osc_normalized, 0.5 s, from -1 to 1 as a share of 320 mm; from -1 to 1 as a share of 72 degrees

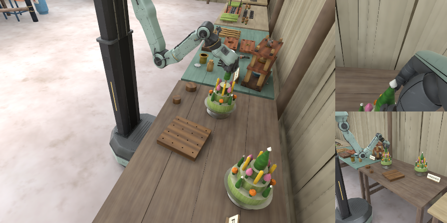R 648 -6 317, 12 36 -93, 95 -31 0, 9, tips 20 37 148, 21 77 150, 8 54 76, -14 52 68. Base. Camera 743 -1031 847, -31 68 -66, 90 43 2

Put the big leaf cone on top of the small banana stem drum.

[-0.005, -0.002, -0.012, -0.005, -0.020, 0.000, 1.00, 0.000, 0.000, 0.000, 0.000, 0.000, 0.000, 0.000, 0.000, 0.000, 0.000, 0.000, 0.000, 0.000, 0.000, 0.000]
